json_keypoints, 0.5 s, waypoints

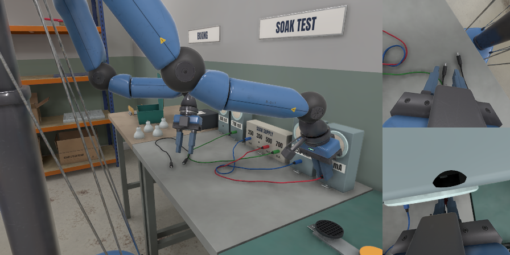R 642 -386 49, 43 0 -90, -1 -100 -1, 10. L 376 -31 48, -30 -30 -91, -71 71 -1, 35. Base. Camera 14 -802 392, 43 85 -29, 89 -46 -2
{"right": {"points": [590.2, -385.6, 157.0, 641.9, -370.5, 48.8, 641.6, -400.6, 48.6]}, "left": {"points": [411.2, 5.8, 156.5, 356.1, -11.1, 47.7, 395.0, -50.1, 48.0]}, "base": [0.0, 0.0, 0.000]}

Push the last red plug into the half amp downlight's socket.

{"right": {"points": [609.8, -387.5, 161.3, 669.3, -378.9, 57.0, 669.0, -398.9, 57.0]}, "left": {"points": [414.8, 5.4, 154.8, 359.2, -11.5, 46.2, 398.2, -50.5, 46.3]}, "base": [0.5, -0.1, 0.001]}
